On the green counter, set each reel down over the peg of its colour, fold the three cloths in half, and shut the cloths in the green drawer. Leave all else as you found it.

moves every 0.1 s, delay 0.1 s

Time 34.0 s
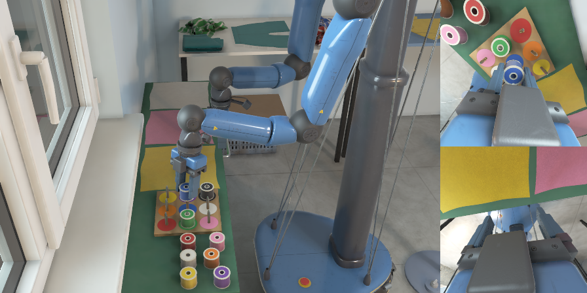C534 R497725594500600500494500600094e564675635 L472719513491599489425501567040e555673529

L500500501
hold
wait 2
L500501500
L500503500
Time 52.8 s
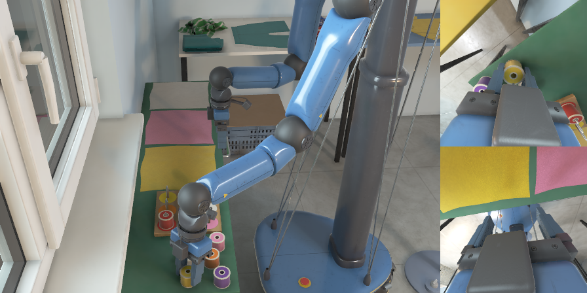C534 R497725594500600500494500600094e564675635 L475733448491599489426501567040e543664504

L498468509
L496468517
L494477525
L492488532
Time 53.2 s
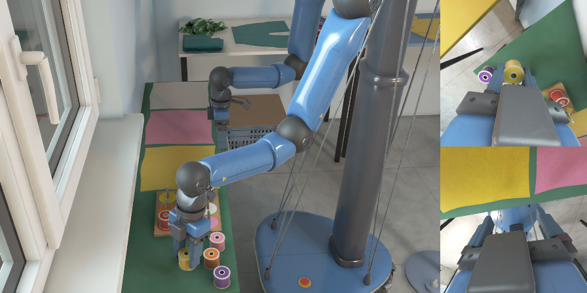C534 R497725594500600500494500600094e564675635 L474720453491599489426500567040e544666507

L491496537
L491500539
L491500539
L490500539
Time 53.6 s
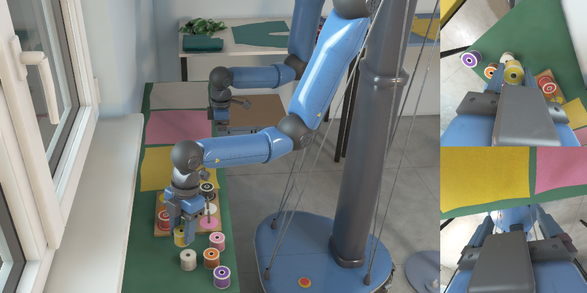C534 R497725594500600500494500600094e564675635 L471717468491599489426501567040e545668514

L490500539
L490500539
L491500539
L491499539
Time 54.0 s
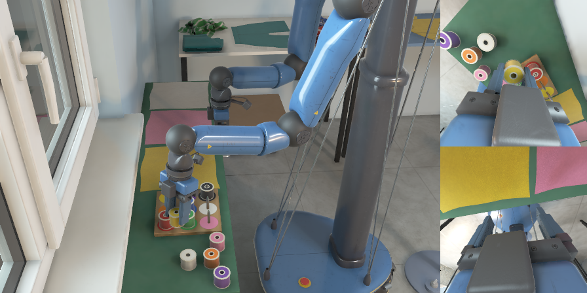C534 R497725594500600500494500600094e564675635 L466717486491599489426501567040e546669520

L490499539
L490500539
L490500539
L491500539
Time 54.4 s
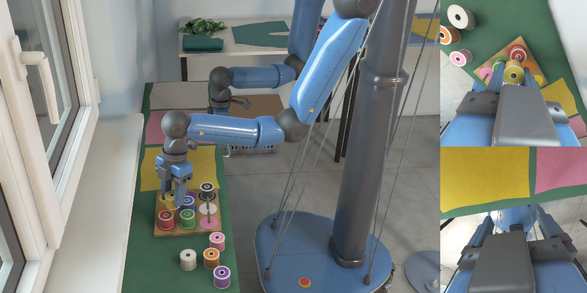C534 R497725594500600500494500600094e564675635 L462717503491599489425501567040e545670525

L491500539
L491501537
L492503531
L494505524
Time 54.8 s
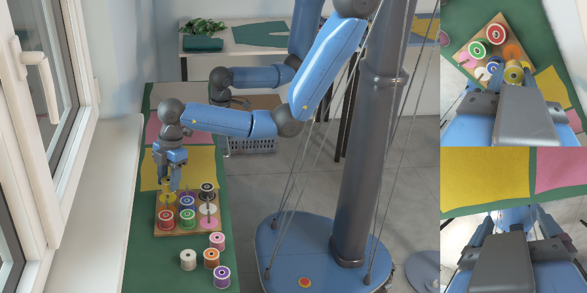C534 R497725594500600500494500600094e564675635 L458717520491599489425501567040e542669530

L496504516
L498502510
L499501505
hold
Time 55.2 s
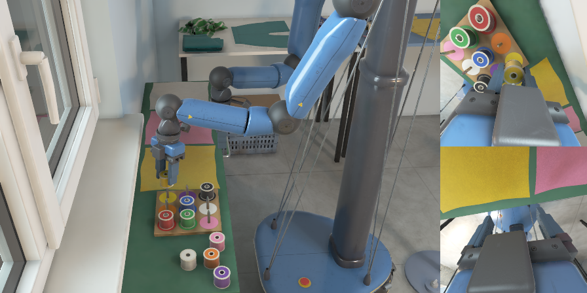C534 R497725594500600500494500600094e564675635 L456719528491599489425501567040e540668533

hold
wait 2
L501501500
L501503500
L500505499
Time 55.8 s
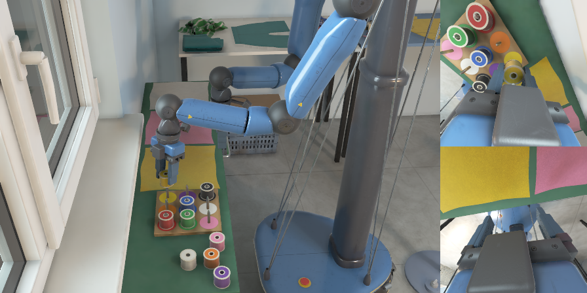C534 R497725594500600500494500600094e564675635 L456719528491599489426501567040e540668533

L500505499
L500505500
L500505500
L500505500
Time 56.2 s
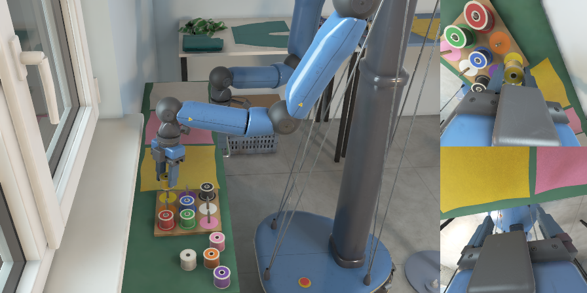C534 R497725594500600500494500600094e564675635 L456722528491599489425501567040e541668533

L500505500
L500505500
L500505500
L501505500
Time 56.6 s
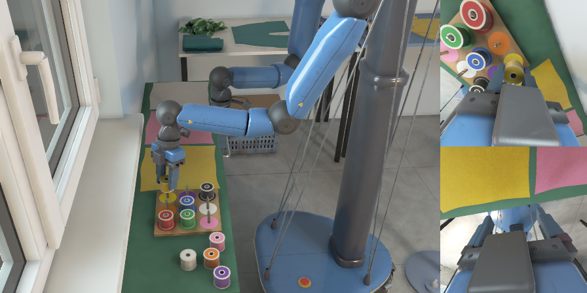C534 R497725594500600500494500600094e564675635 L456724528491599489426501567040e541668533

L501505500
L500505500
L500505500
L500505500
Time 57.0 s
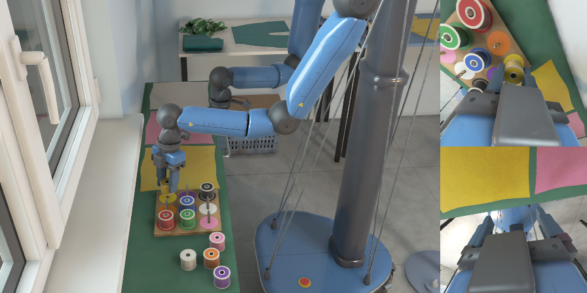C534 R497725594500600500494500600094e564675635 L456727528491599489426501567040e541668533

L500506500
L500505500
L500505500
L500505501
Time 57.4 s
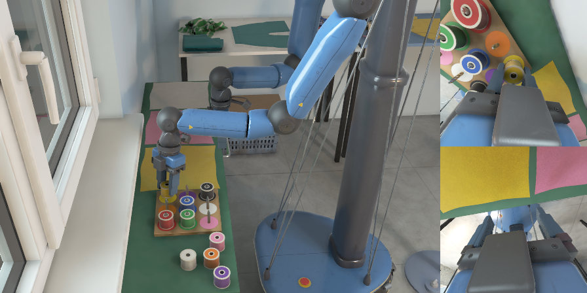C534 R497725594500600500494500600094e564675635 L456729528491599489426501567040e541668533

L500505501
L500505500
L500505500
L501504500
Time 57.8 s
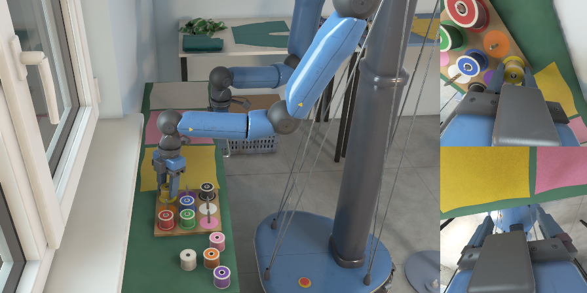C534 R497725594500600500494500600094e564675635 L456732528491599489426501567040e541668533

L501502500
hold
L500501500
hold
L500501500500500500514
hold
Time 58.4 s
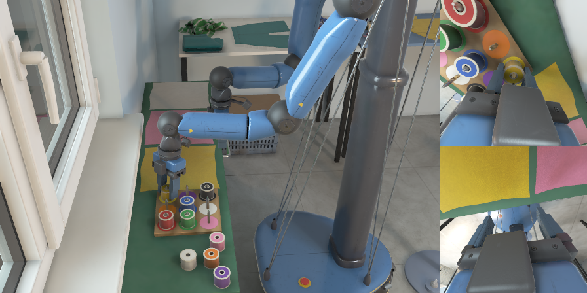C534 R497725594500600500494500600094e564675635 L456733528491599489426500567040e541668533

hold
hold
hold
hold
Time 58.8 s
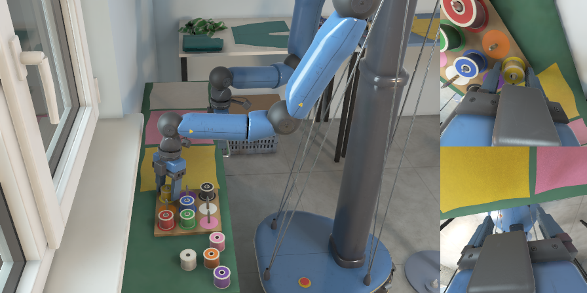C534 R496725594500600500494500600094e564676635 L456733528491599489426500567054e541668533

L500494500
L500487499
L501479497
L503473493
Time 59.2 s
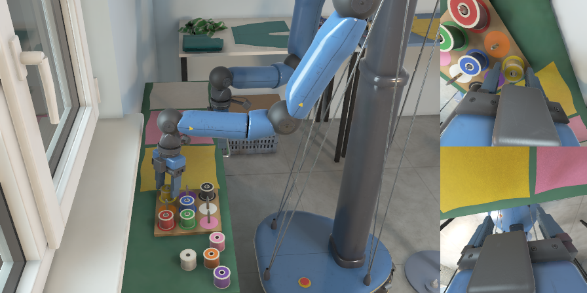C534 R497725594500600500494500600094e564675635 L456729528491599489426500567054e541668533

L505473484
L507477475
L510487467
L511497461
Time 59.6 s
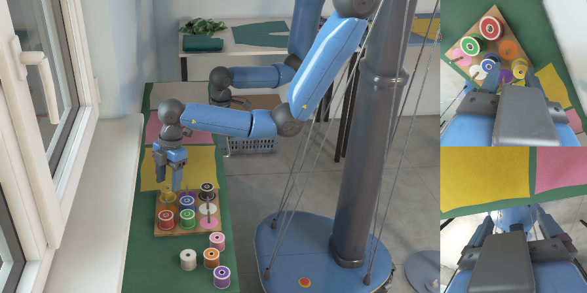C534 R497725594500600500494500600094e564675635 L459718518491599489426500567054e544669529

L512501459
L511501460
L511502460
L512502460
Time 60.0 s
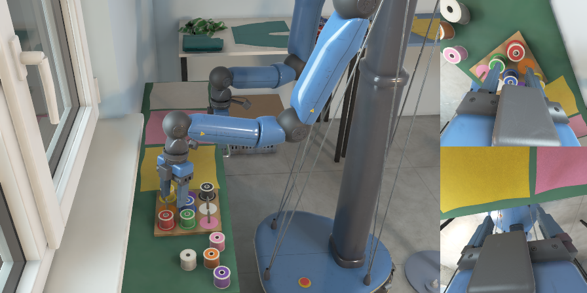C534 R497725594500600500494500600094e564675635 L463719502491599489426500567054e546670525

L512501461
L512501461
L512501460
L512501460
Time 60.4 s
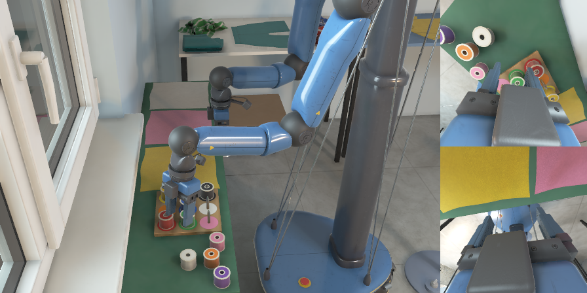C534 R497725594500600500494500600094e564675635 L469719482491599489426500567054e548670519

L511502461
L510505463
L508512473
L505518484
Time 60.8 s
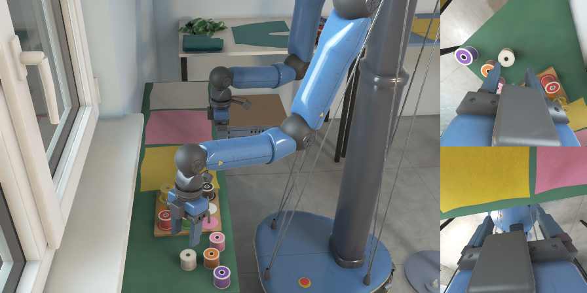C534 R497725594500600500494500600094e564675635 L474722466491599490426500567054e547669514

L503520491
L502518494
L501516497
L500514499
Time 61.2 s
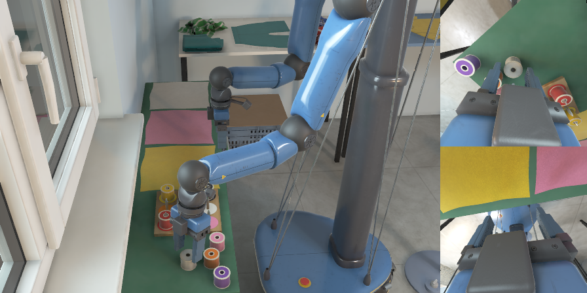C534 R497725594500600500494500600094e564675635 L475730463491599489426500567054e547669513

L500511500
L500508500
L500506501
L500503500
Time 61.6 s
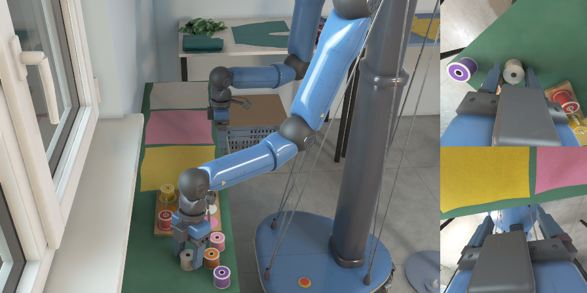C534 R497725594500600500494500600094e564675635 L475735463491599489426500567054e547668512

L500501500
L500500500
hold
hold
L500500500500500500497
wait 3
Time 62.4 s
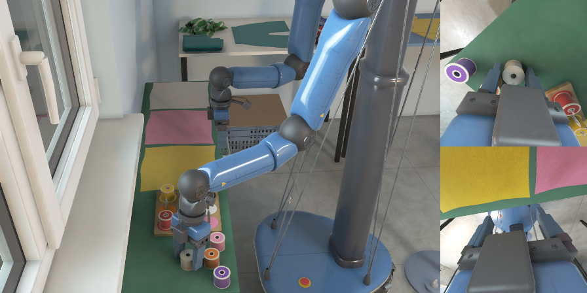C534 R497725594500600500494500600094e564675635 L474736463491599489426500567054e547668512

L501499500500500500497
hold
L500500500500500500497
hold
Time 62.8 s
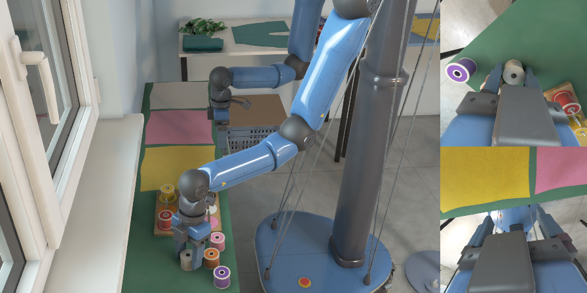C534 R497725594500600500494500600094e564675635 L475735463491599489426500567048e547668512

L500500500500500500497
hold
L500499500500500500497
hold
L500499500500500500497
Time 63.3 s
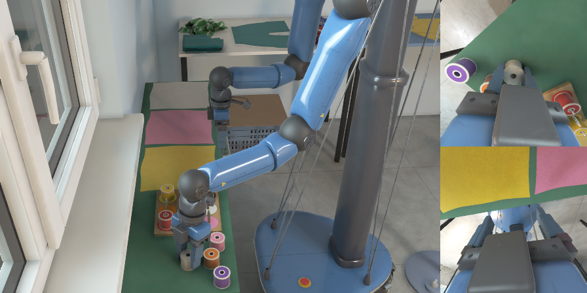C534 R497725594500600500494500600094e564675635 L474735463491599489426500567040e547668512

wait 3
L500495500
L500488501
L501479501
L501472502
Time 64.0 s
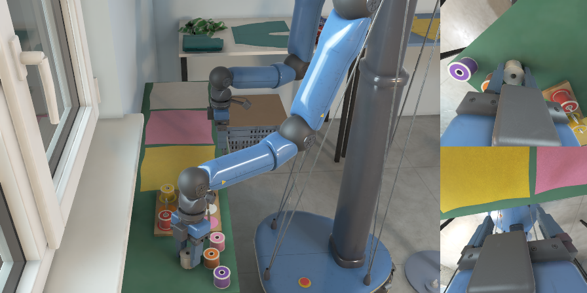C534 R497725594500600500494500600094e564675635 L474732464491599489426500567040e547669513

L502467506
L503468513
L505478522
L507488531
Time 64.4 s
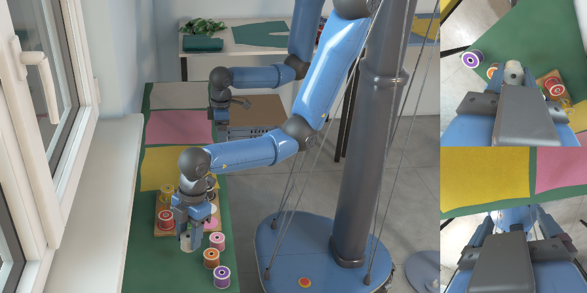C534 R497725594500600500494500600094e564675635 L475718468491599489425500567040e550670516

L509495536
L509499538
L509501539
L509500539
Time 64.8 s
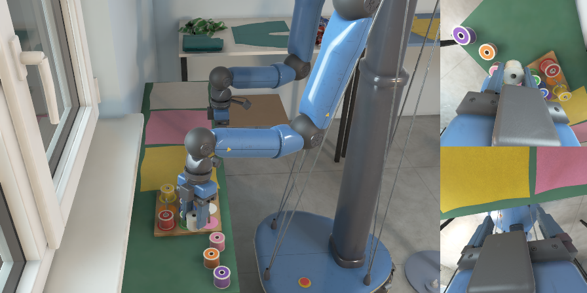C534 R497725594500600500494500600094e564675635 L479716482491599489425501567040e555673521

L509500539
L508500538
L509501538
L509501537
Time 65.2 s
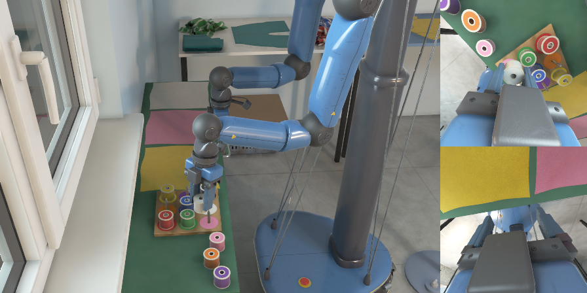C534 R497725594500600500494500600094e564675635 L483716499491599489426501567040e563675527

L507503531
L505505524
L504505516
L503503509
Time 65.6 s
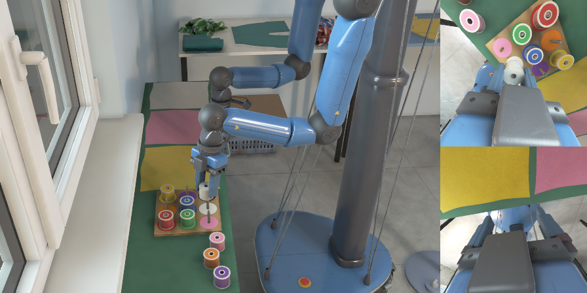C534 R497725594500600500494500600094e564675635 L486718514491599489426501567040e569675531

L501501504
hold
hold
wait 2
L500501500
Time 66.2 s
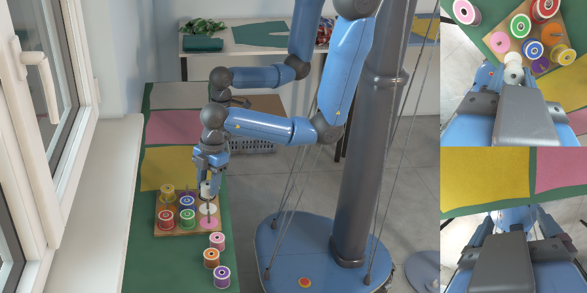C534 R497725594500600500494500600094e564675635 L486719515491599489426501567040e570675531

L500503500
L500505500
L500506500
L500506500
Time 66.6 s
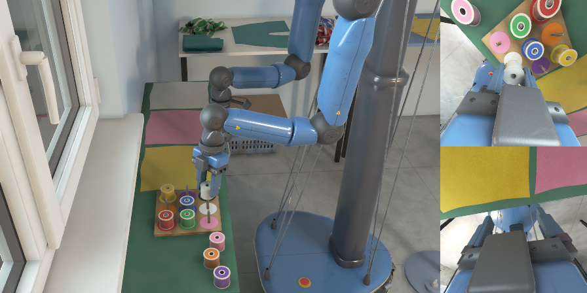C534 R497725594500600500494500600094e564675635 L486720515491599489426500567040e570675531

L500505500
L500505500
L500505500
L500505500
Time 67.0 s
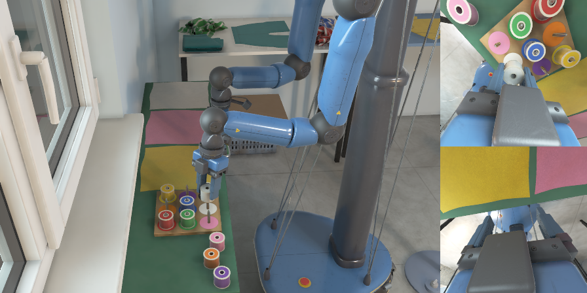C534 R497725594500600500494500600094e564675635 L486723515491599489426500567040e570676531

L501505500
L501505500
L500505500
L500505500
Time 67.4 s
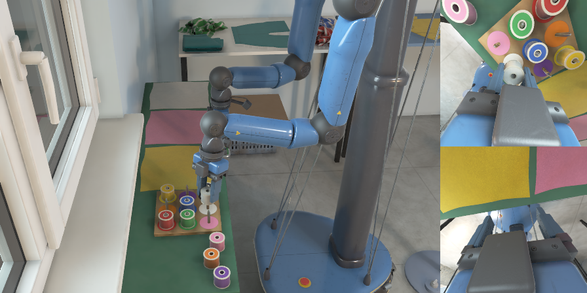C534 R497725594500600500494500600094e564675635 L486725515491599489426501567040e571676531

L500505500
L500506500
L500505500
L500505501
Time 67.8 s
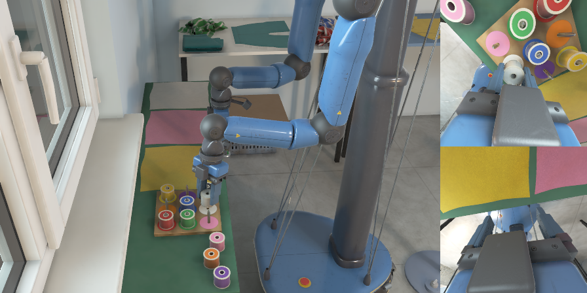C534 R497725594500600500494500600094e564675635 L486728515491599489426501567040e571676531

L500505501
L500505500
L500505500
L500505500
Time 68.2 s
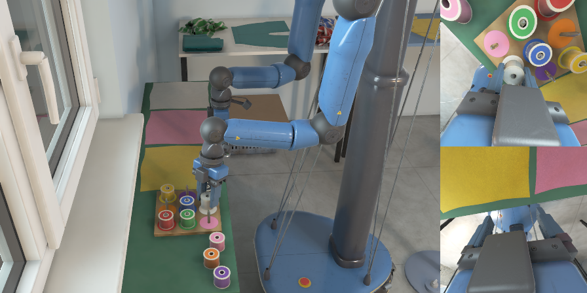C534 R497725594500600500494500600094e564675635 L486730515491599489426501567040e571676531

L501505500
L501505500
L500503500
hold
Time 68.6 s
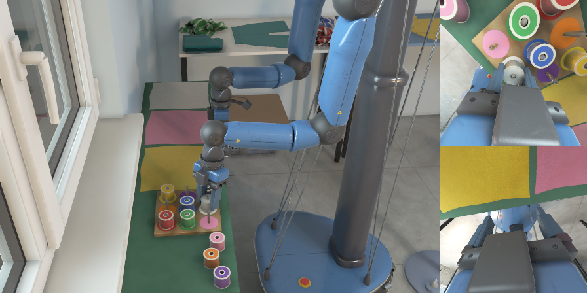C534 R497725594500600500494500600094e564675635 L486733515491599489426501567040e571676531

hold
L500500500500500500514
hold
hold
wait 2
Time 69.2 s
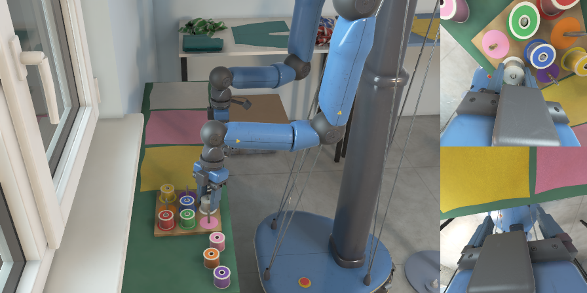C534 R497725594500600500494500600094e564675635 L486733515491599489426501567046e571676531

hold
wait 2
L500494500
L500487500
L500479498
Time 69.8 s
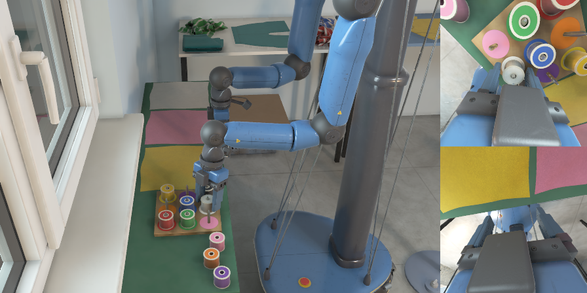C534 R497725594500600500494500600094e564675635 L486731515491599489426500567054e571676531

L501473495
L503473486
L504479477
L506489468
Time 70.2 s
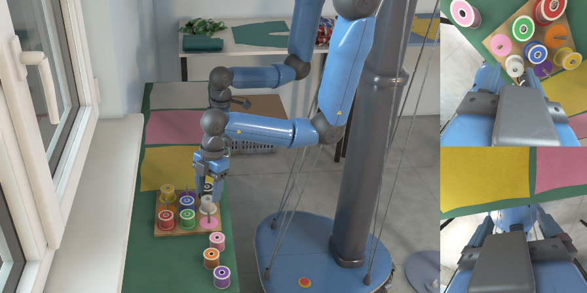C534 R497725594500600500494500600094e564675635 L487720511491599489426500567054e570675530

L507498462
L507502460
L508503459
L508504460
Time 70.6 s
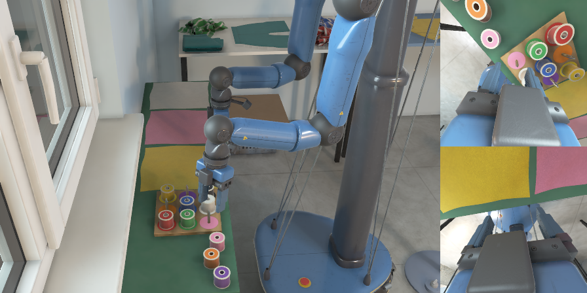C534 R497725594500600500494500600094e564675635 L490719496491599490426500567054e569675529

L507506463
L505512475
L503519486
L501521493
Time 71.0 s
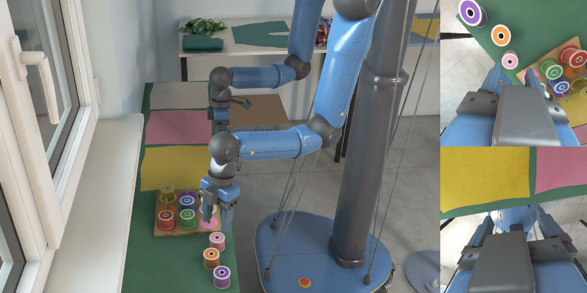C534 R497725594500600500494500600094e564675635 L493723481491599490426500567054e567675526

L501518496
L501515498
L501514500
L500512500
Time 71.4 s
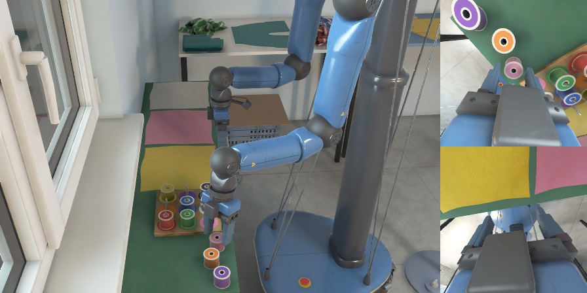C534 R497725594500600500494500600094e564675635 L493731479491599489426500567054e567675526

L500509500
L500505500
L500503500
hold
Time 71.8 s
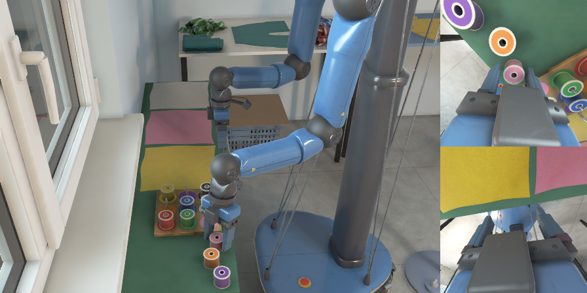C534 R497725594500600500494500600094e564675635 L493735479491599489426501567054e567675526

L500500500
hold
hold
L500500500500500500497
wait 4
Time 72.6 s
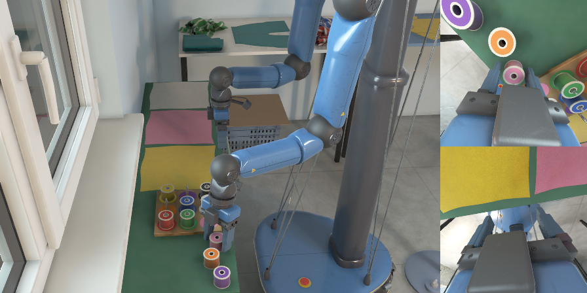C534 R497725594500600500494500600094e564675635 L493735479491599489426501567054e567675526

L500499500500500500497
hold
L500500500500500500497
hold
